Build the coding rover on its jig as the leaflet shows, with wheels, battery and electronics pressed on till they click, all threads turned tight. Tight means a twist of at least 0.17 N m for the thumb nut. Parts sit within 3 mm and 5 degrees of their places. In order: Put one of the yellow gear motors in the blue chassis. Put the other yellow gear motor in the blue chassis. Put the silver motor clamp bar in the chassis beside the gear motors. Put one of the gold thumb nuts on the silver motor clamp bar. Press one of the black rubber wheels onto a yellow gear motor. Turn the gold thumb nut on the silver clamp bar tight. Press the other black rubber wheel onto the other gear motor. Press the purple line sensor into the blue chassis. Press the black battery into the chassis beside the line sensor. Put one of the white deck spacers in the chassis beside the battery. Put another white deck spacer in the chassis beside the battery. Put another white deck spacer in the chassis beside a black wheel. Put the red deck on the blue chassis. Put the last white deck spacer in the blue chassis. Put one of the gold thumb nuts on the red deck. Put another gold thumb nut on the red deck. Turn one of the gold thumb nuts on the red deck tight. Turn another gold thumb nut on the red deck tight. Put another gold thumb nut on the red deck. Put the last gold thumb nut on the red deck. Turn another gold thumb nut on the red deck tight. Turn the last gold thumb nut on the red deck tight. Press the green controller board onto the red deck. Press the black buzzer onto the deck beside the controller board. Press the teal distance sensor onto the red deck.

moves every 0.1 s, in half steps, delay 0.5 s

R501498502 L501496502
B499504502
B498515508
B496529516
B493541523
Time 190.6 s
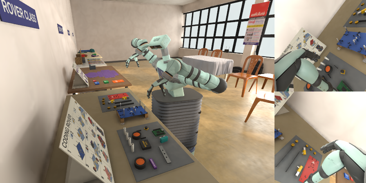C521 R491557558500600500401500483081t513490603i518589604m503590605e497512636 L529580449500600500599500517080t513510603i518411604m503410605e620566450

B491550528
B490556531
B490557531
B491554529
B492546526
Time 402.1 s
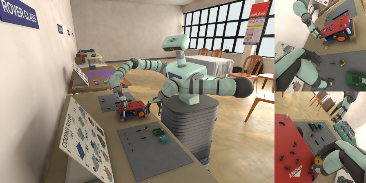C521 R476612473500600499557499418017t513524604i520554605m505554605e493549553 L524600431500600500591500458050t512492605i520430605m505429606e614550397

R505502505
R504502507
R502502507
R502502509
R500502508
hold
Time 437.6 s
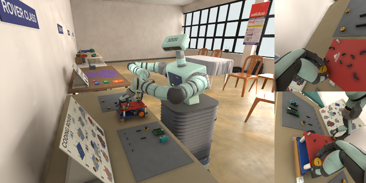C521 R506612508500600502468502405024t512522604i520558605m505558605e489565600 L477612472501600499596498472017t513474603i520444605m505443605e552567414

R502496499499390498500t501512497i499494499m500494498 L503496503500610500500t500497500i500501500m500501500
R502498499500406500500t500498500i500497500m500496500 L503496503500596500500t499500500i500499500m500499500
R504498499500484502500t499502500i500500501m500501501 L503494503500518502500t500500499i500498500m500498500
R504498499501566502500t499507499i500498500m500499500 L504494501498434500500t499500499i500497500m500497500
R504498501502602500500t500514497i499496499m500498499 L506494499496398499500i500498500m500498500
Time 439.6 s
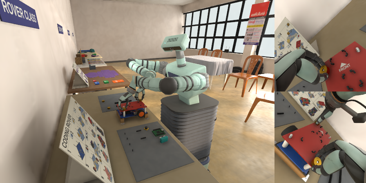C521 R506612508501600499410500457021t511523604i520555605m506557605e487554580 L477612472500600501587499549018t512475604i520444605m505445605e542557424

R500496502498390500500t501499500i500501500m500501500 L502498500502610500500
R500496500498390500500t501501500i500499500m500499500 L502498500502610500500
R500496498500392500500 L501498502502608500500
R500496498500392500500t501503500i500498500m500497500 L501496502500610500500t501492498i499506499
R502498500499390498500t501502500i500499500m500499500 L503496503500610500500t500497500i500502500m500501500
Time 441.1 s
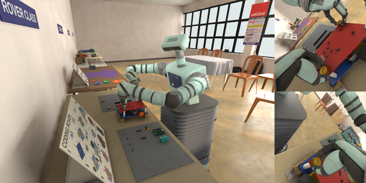C521 R505612509500600501543501410018t510524604i520554605m505554604e489568601 L477611472501600499549499413023t512477604i520441605m505442605e550572416

R505496497500610502500t504509498i499496499m500497499 L502496500500390500500t500492498i499504499m500504499
R503496497501610502500t501503500i500498500m500499500 L502498500500390500500t501488497i499506498m500505498
R503496497501596504500t500499500i500501500m500501500 L502498499498406501500t501488496i499506498m500506498
R503494497499518504500t500499500 L502498499498484501500t501490497
R502492499500434502500t500498500i500502500m500502500 L502498499500566500500t501493498i500504499
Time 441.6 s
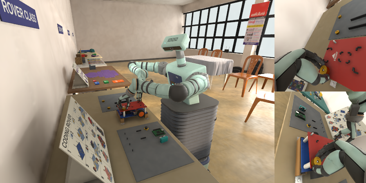C521 R505612509501600500444501417017t511525604i520555605m505554604e488561596 L477612472501600500600499498024t513478604i520442605m505442605e550560416

R502494500500398500500i500502500 L502498499500602500500t500491498i499505499
R502496500500392502500m500501500 L502498499500610500500
R500496500500390502500 L502498499500610500500i499506499m500505499
R500496500500390500500 L502498500501610502500
R500496500498392500500m500499500 L500498500501610502500
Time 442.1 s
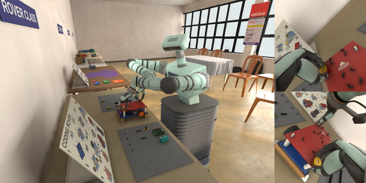C521 R506612508501600500419501442021t511523604i520557605m505557605e487557586 L477612473501600501594499533017t514474603i520444605m505444604e545557421

R498498500498392500500t502500500m501501501 L500498500502610500500
R500498500498390500500t503500500i500499500m501500501 L500498500502610500500
R502496499499390498500t502500500i500498500m500498500 L502498500502610500500t500492498i500504499m500504499
R502498499500390498500i500495500m500495500 L501498502502610500500t500497500i500501500m500501500
R504500501500398500500t500502500i500499500m500499500 L501498502502604500500t500501500i500499500m500499500
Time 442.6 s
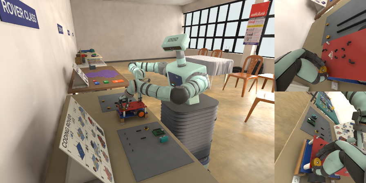C521 R506612508500600501509501400024t511522604i520558605m505558605e490565603 L477612472501600499576498435017t513474604i520445605m505444605e553567413

R504498501500436500500t500507498i500498499m500498499 L503496503502564500500i500498500m500498500
Rt501512497i499497499m500497498 L503496503502522500500t500501500i500497500m500497500
L503496503i500498500
Rt501511498i499495499m500496499 Lm500499500
Rt501512497 Lt499500499
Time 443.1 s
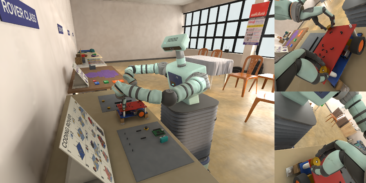C521 R505612508501600499590499456021t513521604i520555605m505555605e487572589 L477612472500600499485499401019t513476604i520444605m505444605e540572428

hold
R504498501502524500500t501513496i500494498m500495498 L504496501500476500500
R504498501502568500500 L504494501500432500500
R504498501500600500500 L504492501500402500500e554496429
R504498501500608500500i499495499 L504494499500392502500
R504496501500608500500 L502496499500390502500t500501500
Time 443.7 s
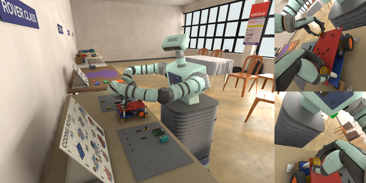C521 R505612508500600499594499465018t513524604i519555605m505554605e487571586 L477612472500600500475500403024t514478604i520442605m505441605e538572431

R504498501500610500500t504513497e509468531 L502496499501390502500t500501501
R506498501500610500500 L502496500501392502500t500502501i500499500
R504498499500608500500 L501496502502392500500
R504498499498610501500 L502498500502392500500t500499500i500501500
R504496499500610502500 L502496500500392502500t501494499i500503500m500503500
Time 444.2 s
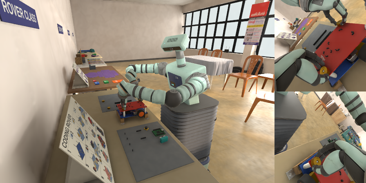C521 R505612509500600501543501410017t511524604i520554605m506554604e490566602 L477611472501600498549498413023t513478604i520442605m505441605e551568414

R503498497500610502500t502506498i500497499m500497499 L500496500500390502500t500498500i500501500m500502500
R503498497500610502500t500499500i500499500m500499500 L500498498500390500500t500496500i500504500m500499500
R503494497500560502500t500499500i500501500m500501500 L502498499498440500500t500499500i500501500m500501500
R502492499501470502500t500498500i500502500m500502500 L502498500498528501500t501494498i499503499m500503499
R504494499501412502500t501498500i500503500m500502500 L502498500498588500500t501489496i499505498m500506498
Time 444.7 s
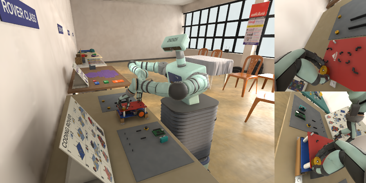C521 R506612509501600500444501417017t511525604i520555605m506554604e488559593 L477612472501600500600499498025t513479604i520442605m505441605e548557417

R502496500500394502500i500503500m500502500 L502498499498608500500
R501496502500390500500 L502496499500610500500t500490497i500507498m500505498
R500498502500390500500t501498500i500501500 L502496500502610500500
R500498502498392500500 L502496500502610500500t500491498i499507499
R500496500498392500500t501499500m500501500 L502496500502610500500
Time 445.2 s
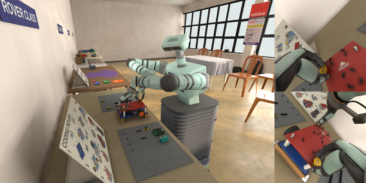C521 R506612508501600500419501442022t511522604i520556605m506557605e487558588 L477612473500600501594499534019t513475604i520443605m505443605e546556420

R500496500498392500500t501503500m499500500 L502496500501610502500t501490498
R502498500499390498500t501507499i500498500m499497500 L502496500501610502500
R502498499500390498500t501505500i500496500m500496500 L503496503500610500500t501494498i500503499m500503499
R502500499500390500500t501499500i500496500m500496500 L503496503500610500500t500500499i500500499m500499500
R504500501498440501500t500499500i500501500m500501500 L503496503500560502500t500501500i500499500
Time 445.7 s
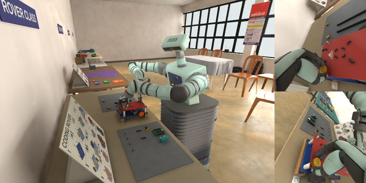C521 R506612509500600501509501400026t512520604i520558605m506558605e490565603 L477612472501600499576498435018t512474603i520444605m505444604e552566413

R504498501500528502500t500505499i499499500m500499500 L505494503498470501500t500501500i500498500m500498500
R506498501502588500500t500511498i499497499m500497499 L506492501498410500500i500498500m500498500e548488440
R506496501502606500500t501513497i499495499m500495498 L506494501500392500500m500499500
R504498501500608500500t502513496i500495498m500495498 L504496501500390500500
R502498500500608500500i500496499 L502496499500390500500t500502500
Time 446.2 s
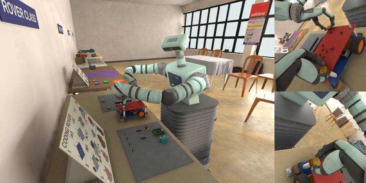C521 R505612508501600499588499453021t514521604i520555605m505555605e487571589 L477612472500600501487501401020t513476604i520444605m505444604e540572427

R504496501500608500500t504513497i500495499m500495499e502476507 L502496499500392502500
R506496499500610502500 L504496501500392502500m500499500
R504496499500610502500t505512497i499494499 L503496503502392500500t501500500i500499500
R504496499500610502500m500494498 L502498500500392502500t501495499i500501500m500502500
R505496497500610502500t503506499i499497499m500497499 L502498500500390502500t501490498i500503499m500504499
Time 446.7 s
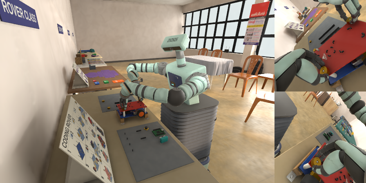C521 R505613509500600500524500403017t511524604i520555605m505554604e490563603 L477611472501600499566498425022t512477604i520442605m505442604e552563413

R503496497500610502500t499500500i500499500m500499500 L502498500500390502500t501488497i499505499m500505499
R503494497501560502500t500499500i500501500m500501500 L502498499498440501500t501490498
R503492497501470502500t500498500i500502500m500502500 L502498499498530500500i499504500m500505499
R502494499501410502500t501498500i500503500m500502500 L502500499499588498500t501496499i500502500m500503499
R501496502500394502500t500498500m500502500 L502500500498606500500t500499500i500501500m500501500
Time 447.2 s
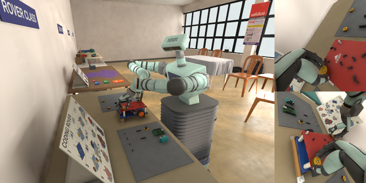C521 R506612509501600500428501431017t511525604i520555605m505554605e487556587 L477612472501600501598499519022t513477604i520442605m505442604e546552421

R500496502500390500500t500498500m500501499 L502500500500610500500t499499500
R500498502500390500500 L502500499500612500500
R500498500498392500500t501498500m500501500 L502500499502612500500t498497500i500502500m500503500
R500496500498392500500t502499500 L500500498502610500500t498496499
R500496498498392500500t503501500i500499500m500499500 L500500500502610500500t499495499i500503500m500504499
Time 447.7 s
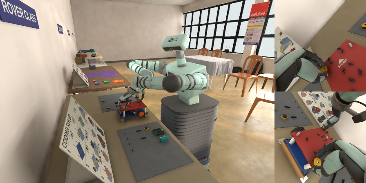C521 R506612508501600501432501426023t510522604i520558605m505557606e488560594 L477611472501600500599499514017t514473603i519443605m505444604e549555417

R500496498498390500500 L502500500502610500500t499494498i500504499m500505498
R500498500500390498500t501505500i500495500m500495500 L501500502502610500500t499497499i500502499m500502499
R502500500500390500500 L501500502502612500500t500501500i500499500m500499500
R504500499500440500500t500501500i500499500m500501500 L503498503502562500500i500498500e460518554
R504500499500530500500t500505499i499499499m500500499 L503494503502472500500t500501500i500497500m500498500
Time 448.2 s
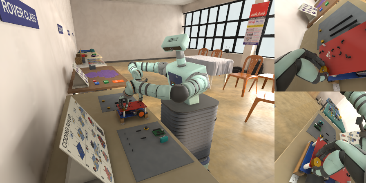C521 R506612509499600501529501404026t511520604i520558605m505559605e489566601 L477612472501600498562498421017t514473604i520444605m505443605e550567415

R504500501501588502500t500510497i499497498m500498498 L505494503500412500500t499501500i500497500m500497500
R504498501501606502500t501512497i499496499m500496499 L506494501500394500500i500499500
R504496501500608502500t502512497i499495499m500496499 L504494501501392502500t500501500
R504496501500608500500 L502496500501392502500t500502500m500501500
R504498501500608500500t503513496i499494498m500494498 L502498500502392500500t500503500m500501500
